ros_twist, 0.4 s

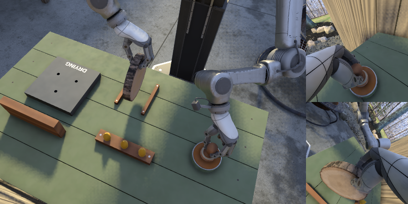R 522 -80 205, 24 7 -97, -20 98 3, 21, tips 15 30 132, 23 67 134, 6 67 134, -11 65 131. L 666 260 78, 30 -12 -94, -38 -93 0, 16, tips 16 -33 133, 26 -64 135, 7 -66 135, -11 -47 60. Base. Camera 999 162 791, -50 -18 -85, -41 91 4

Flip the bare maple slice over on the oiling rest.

right_twist: {linear: {x: 0.000, y: 0.000, z: 0.001}, angular: {x: -0.26, y: -0.12, z: 0.87}}
right_gripper: {position: 0.005}
right_thumb: {thumb_x: 0.000, thumb_y: 0.000, thumb_z: 0.000}
right_index: {index_x: 0.001, index_y: 0.003, index_z: 0.003}
right_middle: {middle_x: 0.000, middle_y: 0.000, middle_z: 0.000}
right_ring: {ring_x: -0.002, ring_y: -0.003, ring_z: -0.003}
left_twist: {linear: {x: 0.000, y: 0.002, z: 0.000}, angular: {x: 0.00, y: 0.00, z: 0.00}}
left_gripper: {position: 0.002}
left_thumb: {thumb_x: 0.000, thumb_y: 0.000, thumb_z: 0.000}
left_index: {index_x: 0.000, index_y: 0.000, index_z: 0.000}
left_middle: {middle_x: 0.000, middle_y: 0.000, middle_z: 0.000}
left_ring: {ring_x: 0.000, ring_y: 0.000, ring_z: 0.000}
cmd_vel: {linear: {x: 0.000, y: 0.000}, angular: {z: 0.000}}
